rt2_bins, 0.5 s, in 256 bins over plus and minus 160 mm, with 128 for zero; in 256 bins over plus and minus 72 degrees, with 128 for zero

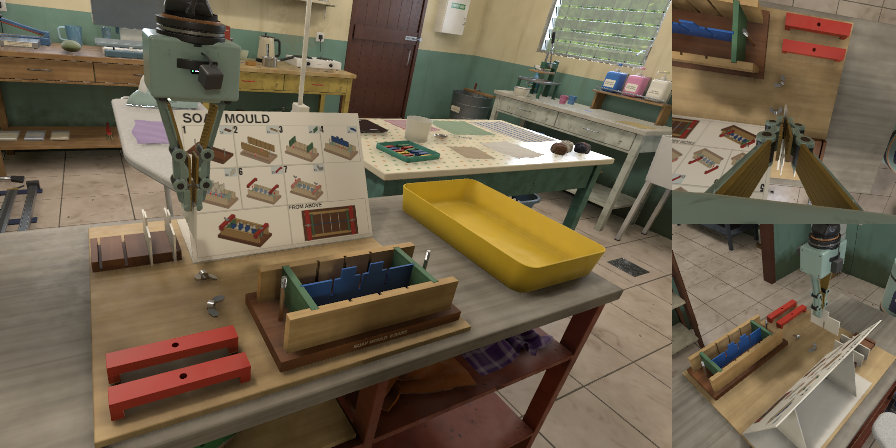R 676 -134 191, -2 2 -100, -100 -1 2, 3. Camera 562 -785 484, 46 77 -45, 88 -46 13

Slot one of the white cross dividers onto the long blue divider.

0 202 55 126 128 128 128 255
